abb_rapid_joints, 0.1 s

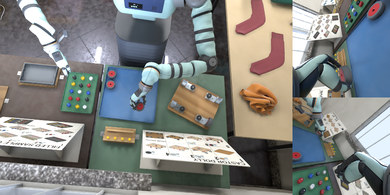R joints 47 102 -42 124 101 -37 16, 473 -297 212, 14 9 -99, 81 57 17, 0, tips 9 36 102, 19 38 104, 3 42 106. L joints 61 35 -55 105 52 -84 39, 550 43 90, 35 27 -90, -62 79 -1, 29, tips 13 -11 104, 12 -68 106, 5 -38 53. Torso joints 208. Base. Camera 841 56 1065, -33 2 -94, -13 99 6
T_ROB_R: MoveAbsJ [47.4,102.1,-42.4,123.7,101.5,-36.6,15.8], vmax, fine, tool0;
T_ROB_R: g_MoveTo 0.0;
T_ROB_R: Set_thumb [8.7,36.3,101.7];
T_ROB_R: Set_index [18.5,38.1,104.0];
T_ROB_R: Set_middle [2.5,42.4,106.0];
T_ROB_L: MoveAbsJ [60.8,35.3,-55.2,104.9,51.5,-84.3,38.7], vmax, fine, tool0;
T_ROB_L: g_MoveTo 28.9;
T_ROB_L: Set_thumb [12.6,-11.3,104.5];
T_ROB_L: Set_index [12.2,-67.9,105.6];
T_ROB_L: Set_middle [5.3,-37.8,52.9];
Set_torso [207.9];
Set_base [0.0,0.0,0.0];

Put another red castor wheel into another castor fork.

T_ROB_R: MoveAbsJ [47.4,102.1,-42.4,123.7,101.2,-36.6,16.0], vmax, fine, tool0;
T_ROB_R: Set_thumb [8.6,36.8,101.6];
T_ROB_R: Set_index [18.3,37.4,103.7];
T_ROB_R: Set_middle [2.8,41.0,105.3];
T_ROB_L: MoveAbsJ [58.5,43.3,-48.3,111.5,66.8,-85.9,43.1], vmax, fine, tool0;
T_ROB_L: g_MoveTo 14.0;
T_ROB_L: Set_thumb [13.0,-23.1,103.3];
T_ROB_L: Set_index [13.2,-56.6,104.4];
